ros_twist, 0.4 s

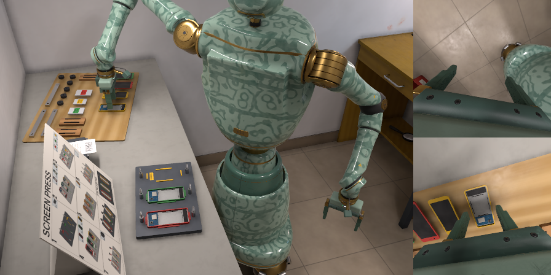R 203 -558 843, 0 1 -100, 88 48 1, 60. L 83 406 528, 1 0 -100, 0 -100 0, 110. Base. Camera 1240 459 1744, -69 -38 -61, -48 87 0

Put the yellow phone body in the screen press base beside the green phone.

right_twist: {linear: {x: -0.001, y: -0.003, z: -0.014}, angular: {x: 0.00, y: 0.00, z: 0.03}}
right_gripper: {position: 0.060}
left_twist: {linear: {x: 0.000, y: 0.000, z: 0.000}, angular: {x: 0.00, y: 0.00, z: 0.00}}
left_gripper: {position: 0.110}
cmd_vel: {linear: {x: 0.000, y: 0.000}, angular: {z: 0.000}}
